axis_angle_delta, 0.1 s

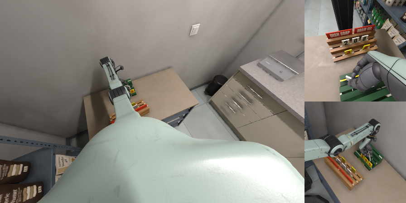R 707 29 148, 23 -50 -83, -76 44 -48, 0, tips 24 36 150, 27 56 144, 7 43 87, -12 40 81. Camera 93 -20 889, 46 -15 -87, -31 -95 0

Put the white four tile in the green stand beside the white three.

position: 0.6 0.4 -0.1; rotation: -0.12 -0.01 0.99 9.2; thumb: 0.1 0.3 0.0; index: 0.0 -0.3 -0.2; middle: 0.0 0.0 0.0; ring: 0.0 0.0 0.0
